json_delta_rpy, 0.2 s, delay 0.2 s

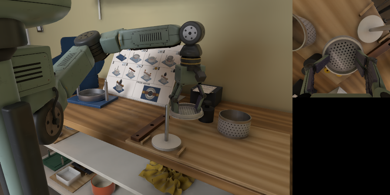R 599 -276 88, 0 0 -100, -65 76 0, 81. Base. Camera -60 -438 356, 85 41 -33, 43 -90 0

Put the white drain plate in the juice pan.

{"arm": {"position": {"x": 9.1, "y": 43.4, "z": 10.9}, "grip": 0.68}}
